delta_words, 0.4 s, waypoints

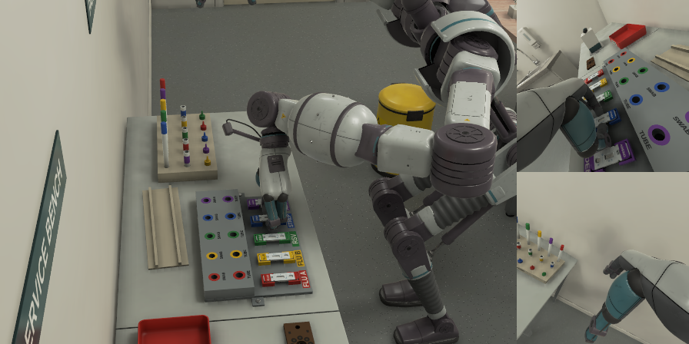R -81 731 1902, 0 100 0, -99 0 -11, 119, tips 21 -14 152, 30 130 154, 6 130 155. L 39 1004 1265, 0 100 -4, -20 4 98, 7, tips 24 -37 133, 27 -74 136, 9 -55 83. Camera 1014, 1 57 82, 100 -1 0

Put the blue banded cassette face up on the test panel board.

R right 0t500500500 L down 2 close 7t500497499i501504499m500500500
